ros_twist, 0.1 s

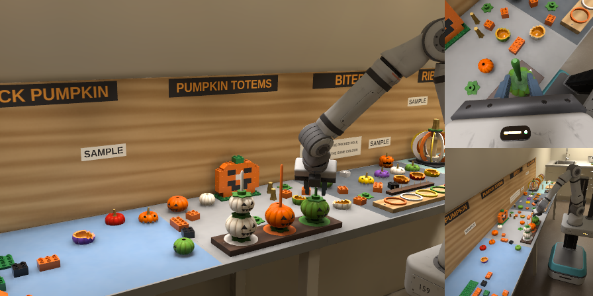R 216 -387 913, -44 -42 -79, -69 72 1, 35. Base. Camera 1152 578 1334, -52 -82 -22, -84 54 1

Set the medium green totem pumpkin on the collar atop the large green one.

twist: {linear: {x: -0.050, y: -0.068, z: 0.152}, angular: {x: 0.32, y: -0.27, z: 0.49}}
gripper: {position: 0.035}
cmd_vel: {linear: {x: 0.000, y: 0.000}, angular: {z: 0.00}}
